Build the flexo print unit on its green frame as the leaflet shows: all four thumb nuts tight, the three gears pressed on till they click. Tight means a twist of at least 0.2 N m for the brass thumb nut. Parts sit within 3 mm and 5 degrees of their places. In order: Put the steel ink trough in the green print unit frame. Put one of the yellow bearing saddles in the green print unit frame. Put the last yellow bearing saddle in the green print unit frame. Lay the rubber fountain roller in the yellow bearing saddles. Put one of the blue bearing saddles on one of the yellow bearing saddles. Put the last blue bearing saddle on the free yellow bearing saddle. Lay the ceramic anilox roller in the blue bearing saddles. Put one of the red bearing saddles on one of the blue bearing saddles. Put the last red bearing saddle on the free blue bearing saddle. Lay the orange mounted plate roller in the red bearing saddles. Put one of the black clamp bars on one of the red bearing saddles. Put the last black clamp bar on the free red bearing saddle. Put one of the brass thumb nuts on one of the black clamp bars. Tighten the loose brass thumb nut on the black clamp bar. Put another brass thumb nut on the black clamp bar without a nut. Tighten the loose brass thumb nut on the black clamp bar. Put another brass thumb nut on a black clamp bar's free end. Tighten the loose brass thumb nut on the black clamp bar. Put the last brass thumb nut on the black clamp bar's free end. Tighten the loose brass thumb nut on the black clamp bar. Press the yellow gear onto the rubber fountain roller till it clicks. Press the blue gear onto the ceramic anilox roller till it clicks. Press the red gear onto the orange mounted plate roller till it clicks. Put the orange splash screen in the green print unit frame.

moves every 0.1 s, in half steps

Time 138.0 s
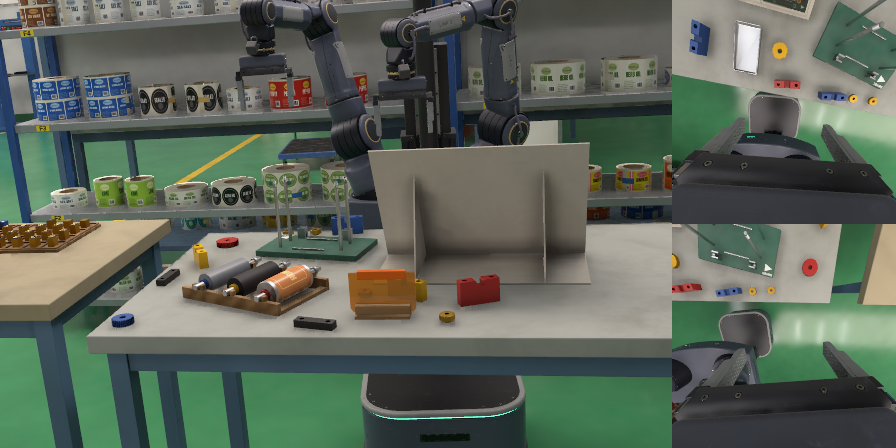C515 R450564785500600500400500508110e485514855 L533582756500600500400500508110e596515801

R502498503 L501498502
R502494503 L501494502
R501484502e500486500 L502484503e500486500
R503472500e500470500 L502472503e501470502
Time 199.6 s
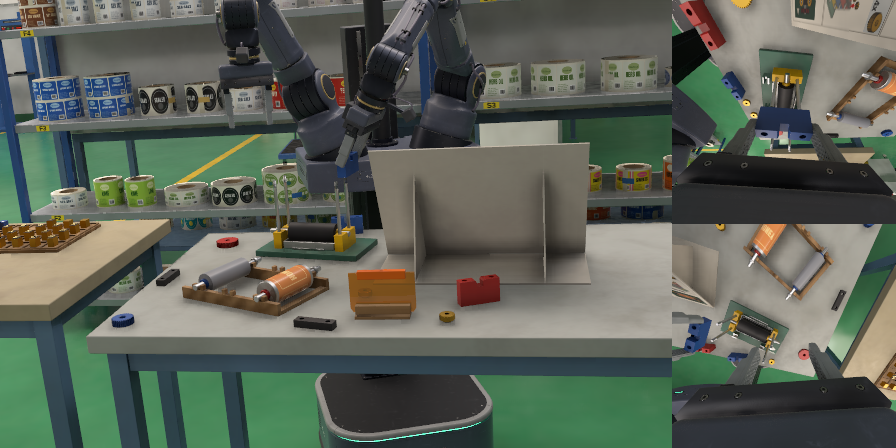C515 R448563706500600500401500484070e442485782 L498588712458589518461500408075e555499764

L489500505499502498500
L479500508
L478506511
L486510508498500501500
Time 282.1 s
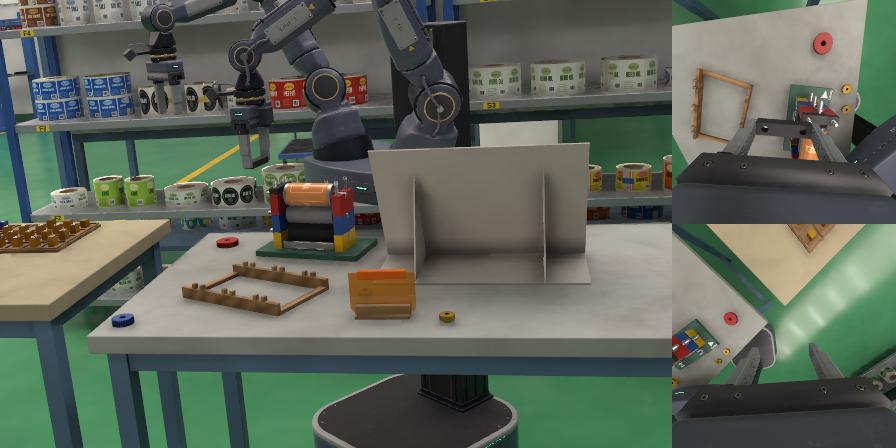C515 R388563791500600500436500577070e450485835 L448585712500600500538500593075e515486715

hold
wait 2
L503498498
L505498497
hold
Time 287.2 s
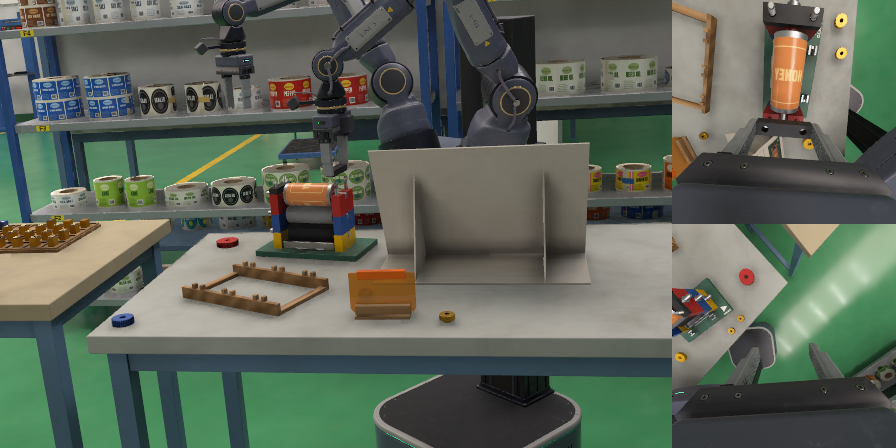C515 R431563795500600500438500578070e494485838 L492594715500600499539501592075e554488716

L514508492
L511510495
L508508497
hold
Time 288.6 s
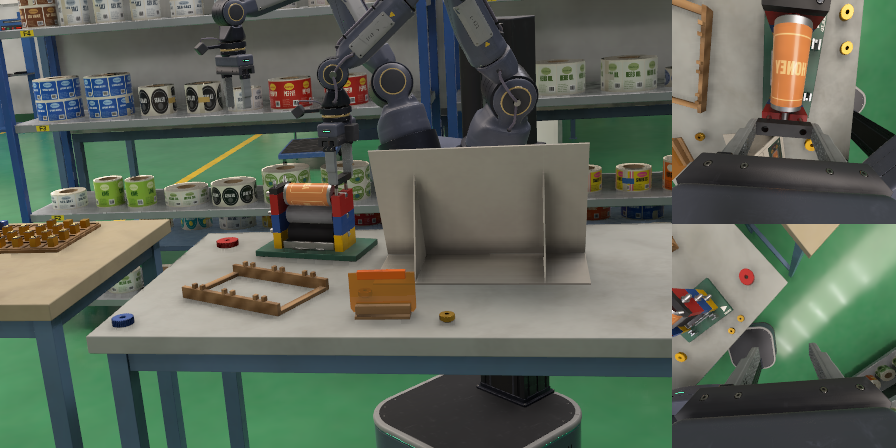C515 R431563795500600500438500578070e494485838 L493598714500600499539501592075e553488715

L502512499
L502526499
L503528500
L503520500
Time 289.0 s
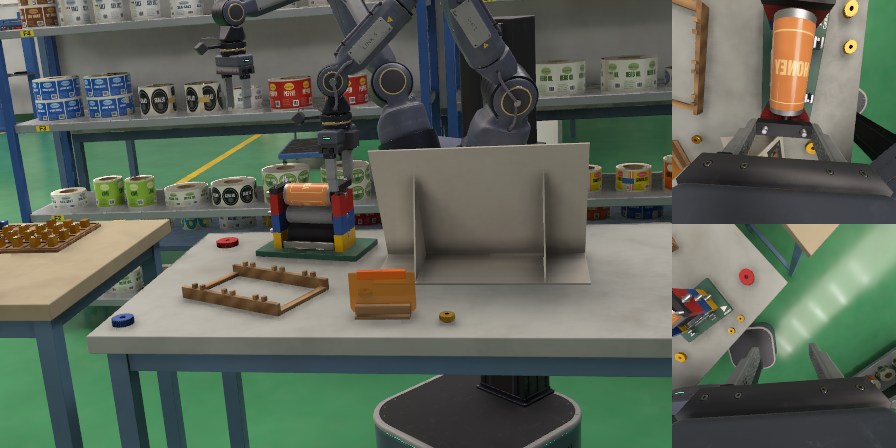C515 R431563795500600500438500578070e494485838 L493603714500600499539501592075e551490715

L503510500
hold
hold
L503498500
L503498500500502500514
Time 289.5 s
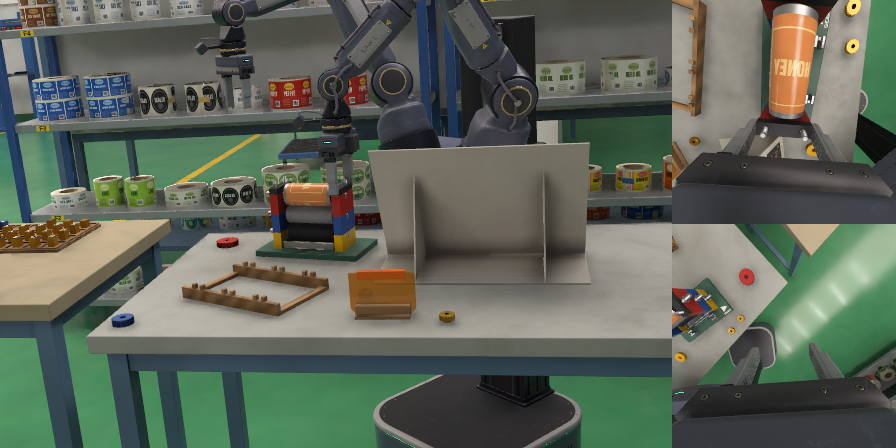C515 R431563795500600500438500578070e494485838 L493604714500600499539501592075e550491715

L503498500500502500513
hold
hold
hold
hold
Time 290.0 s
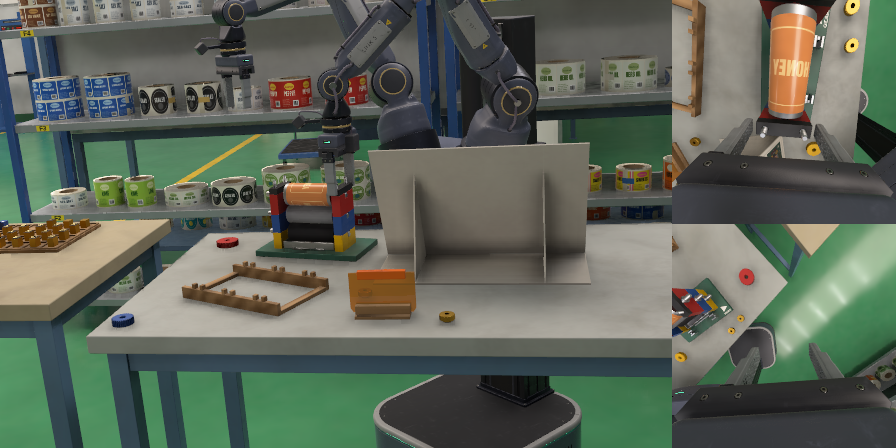C515 R431563795500600500438500578070e494485838 L493604714500600499540501592088e550491715

L503472500500498500500
L503446498500498500460
L500440490501496502460
L500454476500492500468
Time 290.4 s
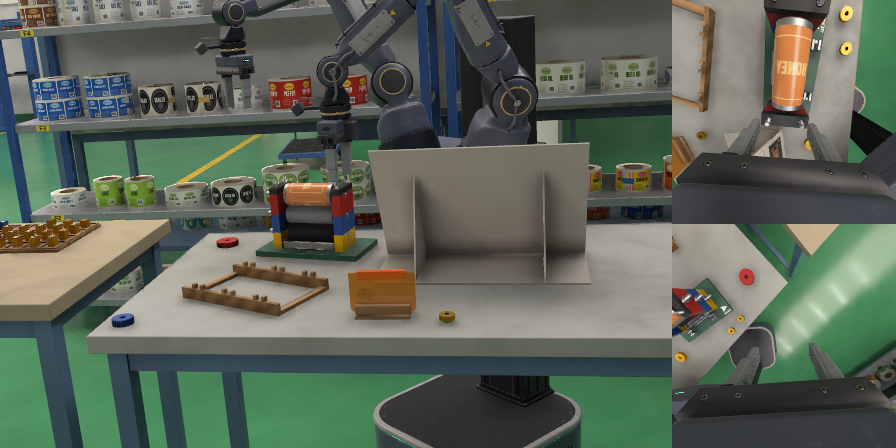C515 R431563795500600500438500578070e494485838 L493595713499600500538501592060e555488715

L495472445500484500500
L488490415500476500500
L486500392500470500500
L486500382500468500500
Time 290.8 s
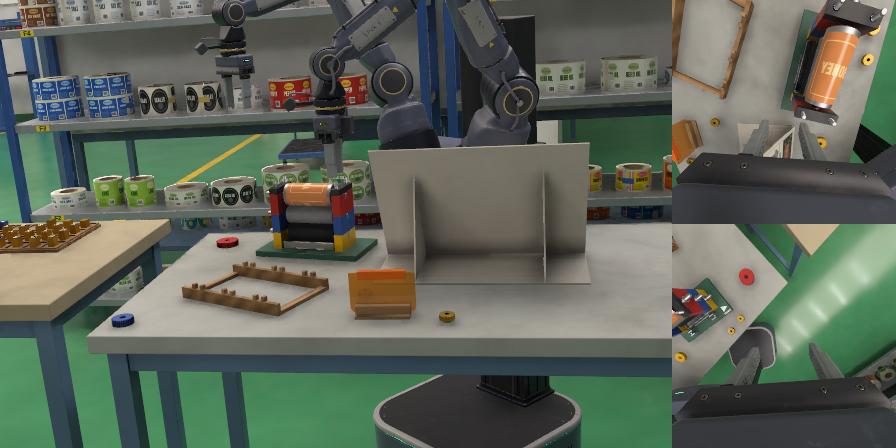C515 R431563795500600500438500578070e494485838 L490592697500600500522501597042e555490710

L496498375500466500500
L508500374500466500500
L525500376500470500500
L542500384501474502500
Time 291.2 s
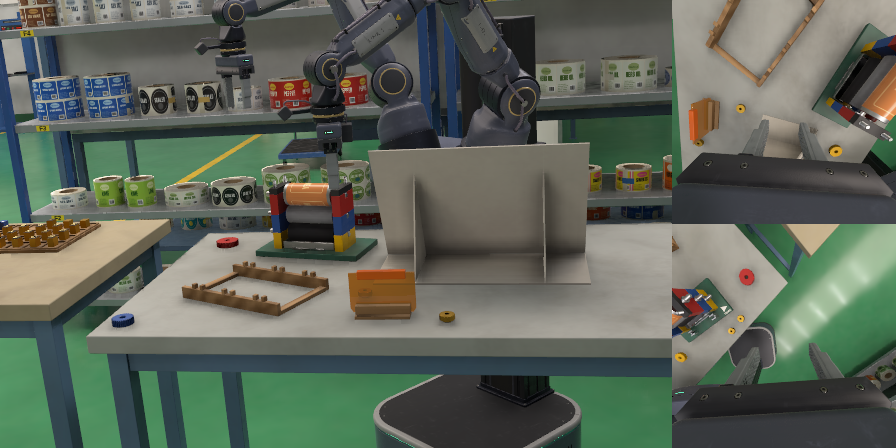C515 R431563795500600500438500578070e494485838 L491592670500600500498500600042e553496701

L557498388500476503500
L566498393498480501500
L573498396500482500500
L575498399500484500500
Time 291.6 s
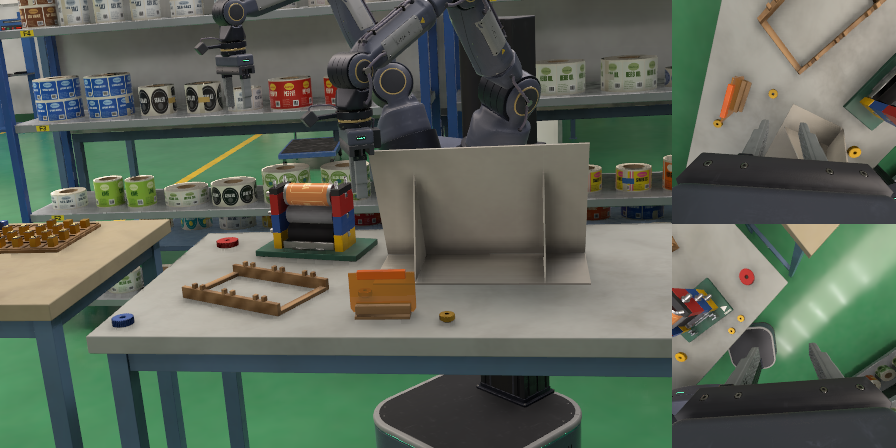C515 R431563795500600500438500578070e494485838 L505592646500600501482499598042e559499691

L574500400500484500500
L575500399500482500500
L574508400498482501500
L574516400497482500500
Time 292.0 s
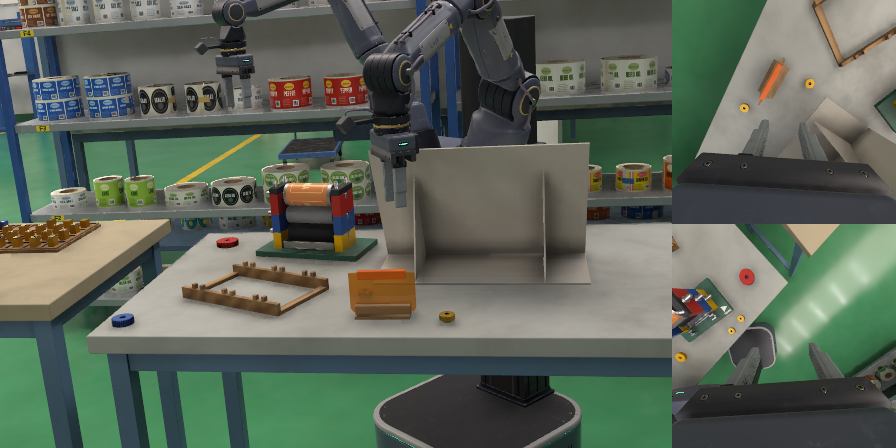C515 R431563795500600500438500578070e494485838 L520593624499600501470499595042e564504682

L568538407499484498500
L561560417500486500500
L551586434500488500500
L535600456498492501500
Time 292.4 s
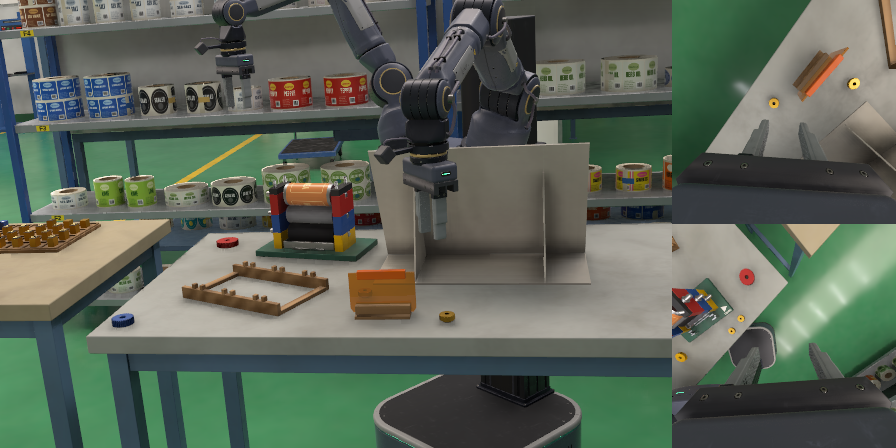C515 R431563795500600500438500578070e494485838 L534605605500600501460499591042e566518671

L520604473498496501500
L509592489
L503572498
L501546502
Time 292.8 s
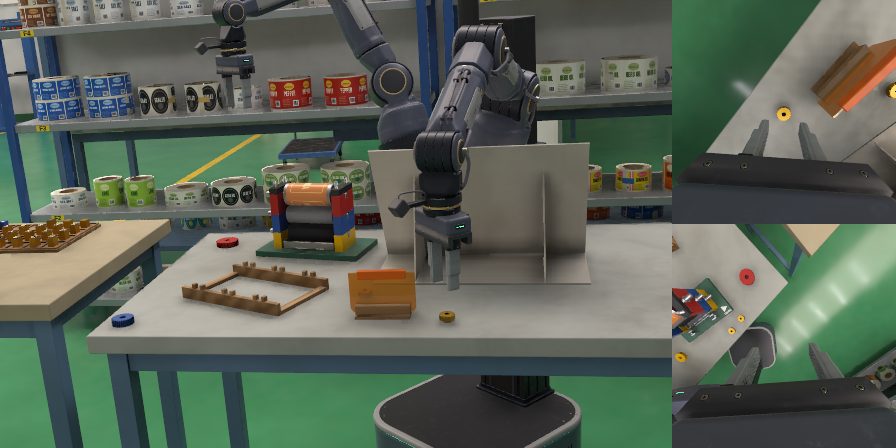C515 R431563795500600500438500578070e494485838 L536625601500600501458499591042e565531665

L501522502
hold
hold
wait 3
L500498503
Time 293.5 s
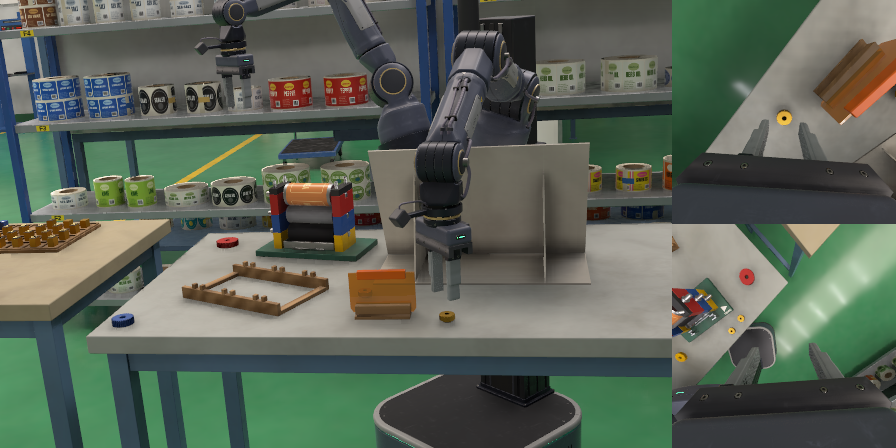C515 R431563795500600500438500578070e494485838 L536628601499600500458500591042e565532665

hold
L500498503
hold
hold
hold
